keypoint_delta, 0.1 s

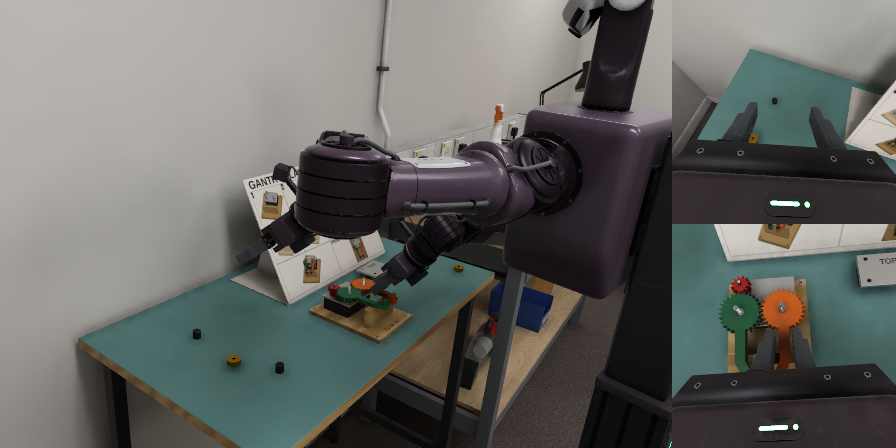R 130 532 1064, -50 79 35, 58 0 82, 20. L -126 395 910, -71 65 28, 36 0 93, 65. Base. Camera 604, 2 35 94, 100 -6 0

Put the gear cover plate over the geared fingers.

R501493500495499493504499506 L500500500
